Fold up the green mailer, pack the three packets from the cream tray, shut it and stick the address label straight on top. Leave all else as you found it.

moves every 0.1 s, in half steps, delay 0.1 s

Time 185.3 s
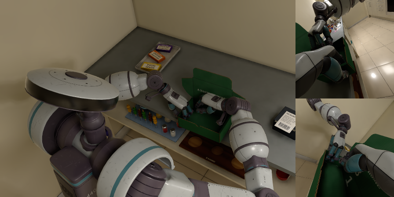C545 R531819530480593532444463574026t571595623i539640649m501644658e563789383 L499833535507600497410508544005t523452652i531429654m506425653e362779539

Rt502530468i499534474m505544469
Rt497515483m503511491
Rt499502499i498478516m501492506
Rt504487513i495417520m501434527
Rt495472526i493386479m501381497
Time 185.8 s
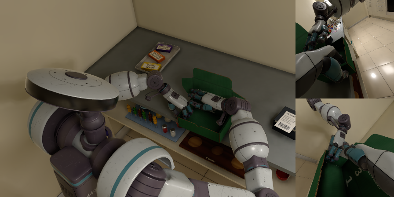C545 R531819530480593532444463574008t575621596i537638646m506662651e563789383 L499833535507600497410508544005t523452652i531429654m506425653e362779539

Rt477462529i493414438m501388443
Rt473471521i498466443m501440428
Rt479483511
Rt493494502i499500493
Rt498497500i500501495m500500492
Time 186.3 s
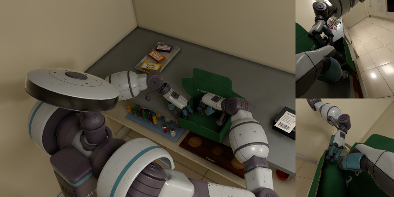C545 R531819530480593532444463574000t548582627i530551583m507549586e563789383 L499833535507600497410508544005t523452652i531429654m506425653e362779539

R494502505500498500500t499500499i500500497m500501494
R468506534500494500500t499499500i500500498
R440512567500492500500t499499500
R423518582500490500500
R425520577499492498500t497500500 L498506501
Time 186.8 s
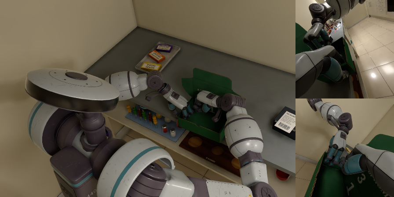C545 R519822542478593530439462570000t549579626i530552580m507550580e559791396 L499833534507600497410508544005t523452652i531429654m506425653e362779539

R438522559e473508566
R450526539500498500500e477508543
R470534520 Lt501476490m500504498
R485534510
R496532502i501500500 L500506500499500503500
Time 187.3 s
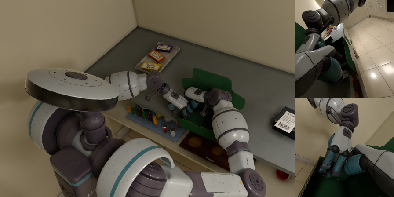C545 R511827550477593530438463569000t548579626i530552580m507550580e553793406 L499833534507600497411508544004t523452652i531429654m506425653e362779539

R497532499t498501499
R497538499
R497544499i500501500
R497548499
R496554497t497497504
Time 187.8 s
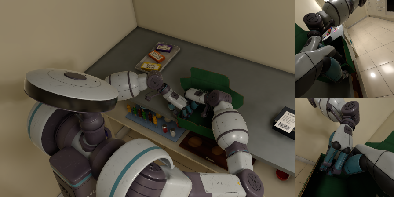C545 R511829550475592529438462569000t548583621i530555579m507550580e552794407 L499833534506600497411507544004t522452652i531429654m506425653e362779539

Rt496496506i500499500
R497552499t496494509i500500499
Rt496492510
R497550499t495491511i499500499
Ri499500499
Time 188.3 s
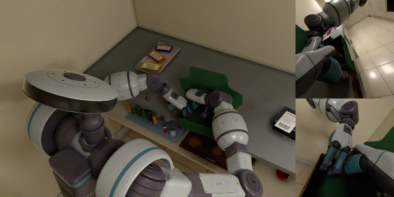C545 R511829550474592529439461569000t548585621i530558579m507550580e552794407 L499833534506600497410507544004t522452652i531429654m506425653e362779539

Rt494490512i499500498
Rt494489513
R499530498t493488514
R503496494t493486515i499499498
R516468483t493485515
R535450464t494486512i499499498 Li499517493
R561444444t497491507i500499498e545468439
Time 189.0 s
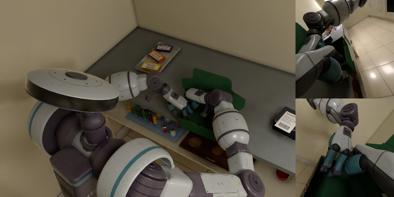C545 R512826548476593528439463570000t542573635i529557577m507550580e556793403 L499833534506600497410507544004t522451651i531429654m506424653e362780540

R574450426t504504496i500498500
R580462420499498498500t506508492
R580470420494496497500t505508492i501498501
R582472424489496497500t502504497i500500501
R584474423487494496500t501503497
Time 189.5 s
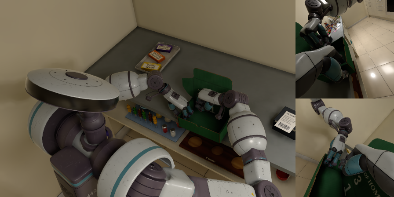C545 R533812528480594527436466569000t546576630i530555577m507550580e566784386 L500833534506600497410507544004t522451651i531429654m506424653e362779540

R578480428484494495500i501500500e536456457
R565484439487494496500i500499500e532458466
R544490459489496497500t500502498i500499500e520472478
R521498480i500499500
Rt499502499
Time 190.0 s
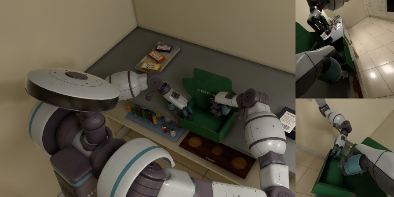C545 R547808515482597519433474570000t547578628i530555577m507550580e573776378 L499833534506600497410507544004t522451651i531429654m506424653e362779540

Rt499502499
hold
Ri500498502 Lt503478491
R502504499t499495506i499489515m500499505
Rt498475520i500497549m500502530
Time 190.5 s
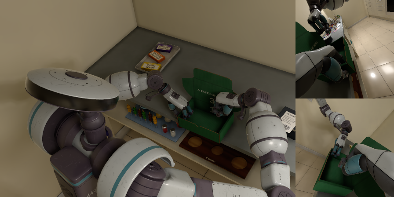C545 R547808515482597518433475570000t547576630i529550580m507549582e573776378 L499833534506600497410507544005t522451651i531429654m506424653e362779540

Rt487439527i502534573m499532563
Rt480433516i504576562m499572563
Rt479446503i501574526m499567538
Rt486468496i498543500
Rt492483496i498515498m500519500
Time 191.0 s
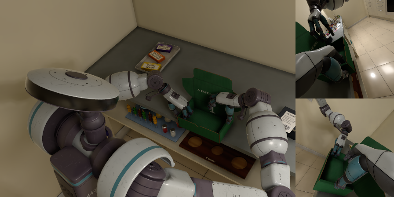C545 R547808515482597518433475570105t525495654i531623654m506618655e573776378 L499833534506600497410507544005t522451651i531429654m506424653e362779540

Rt496491497m500512499
Ri500502500
hold
hold
hold
hold
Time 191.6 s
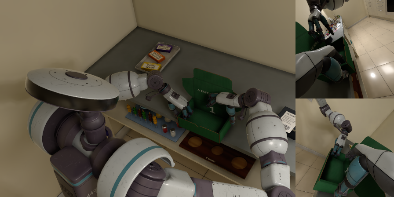C545 R547809515482597518433475570119t521486651i530629654m506630654e572776378 L499833534506600497410507544004t522451651i531429654m506424653e362779540

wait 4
R516502505496498497500t500509502i500497501m500497500 L518504513500502500500
R534504509495498494500t500511502i500495501m500494500 L536504526500506500500
R548504515494498492500i500495500 L551504537500508500500
R550508515492498493500t500505500m500494500 L551504539500508500500
R548506514492496493500t500504499m500494500 L551502537500506500500t504478491i498518492
R547504512492498493500t500504500i500504498m500494500 L548502536500506500500
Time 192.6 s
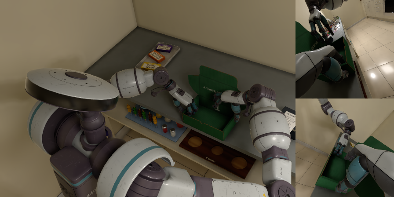C545 R558810517487598512430482569100t521499653i530618657m506621654e574773385 L510833542506600496413507549005t522451651i531429654m506424653e375781541

R545502513493498490500t500506500i500505498m500494500 L547504534500506500500
R545504513493498490500t500507500i500505498m500494500 L545502535500506500500
R546506515493496490500i500510497m500495500 L544502533503506501500
R548506514492498493500t500505500m500495500 L544502533503506501500
R548504514492498493500t500505500m500495500 L545502531500506500500
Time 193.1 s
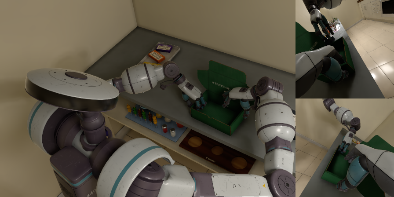C545 R568811520493600506427491568090t521506653i529621656m506613654e575769393 L520833549506600496416507553005t522451651i530428654m506424653e390782543

R544504511494498492500t500505500m500495500 L541502531500504500500
R529504508t500504500m500495500 L528502519
R511500503498500496500t500504500m500495500 L512502510502502499500
Rt500504500m500495500
Rt500504500m499495500
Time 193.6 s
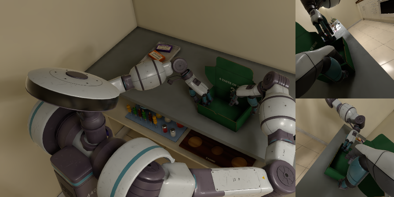C545 R576811522497600502427496568080t521513653i529623655m506605654e575766397 L527833554506600496418507556004t522451651i530428654m506424653e398781543

Rm499495500
Rt500503500m500495500
Rm500495500
R501500502t500502500m500495500
Rt500502500m500495500e503492501
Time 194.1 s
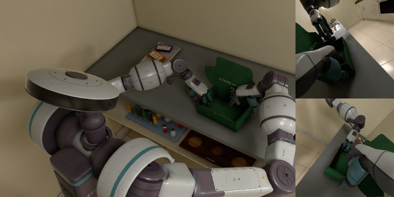C545 R575811522497600502427497568072t521517653i529623655m506597654e575766397 L527833554506600496418507556005t522451651i530428654m506424653e397781543

Rt500502500m500495500
Rt500502500m500495500
Rt500502500m500495500
Rt500502500m500495500
Rt500502500m500495500
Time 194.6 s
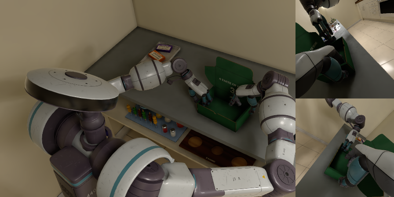C545 R575811522497600502427497568065t521520653i529623655m506589654e576765397 L527833554506600496418507556004t522451651i530428654m506424653e397781543

Rt500502500m500495500 B500502500
Rt500502500m500495500 B501506499
Rt500502500m500495500 B503511498
Rt500502500m500495500 B504515498
Rt500502500m500495500 B505520497
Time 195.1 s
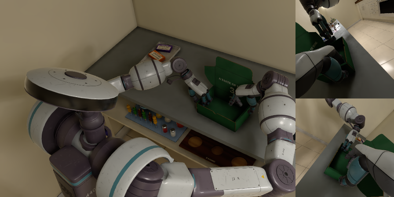C545 R575811523497600502427497568059t522523653i529623655m506581654e574765399 L526833556506600496418507557005t522451651i530428654m506424653e396781546

Rt500502500m500495500 B506524497
Rt500502500m500495500 B508528496
Rt500502500m500495500 B508531496
Rt500502500m500495500 B509534495
Rt500502500m500495500 B509537494
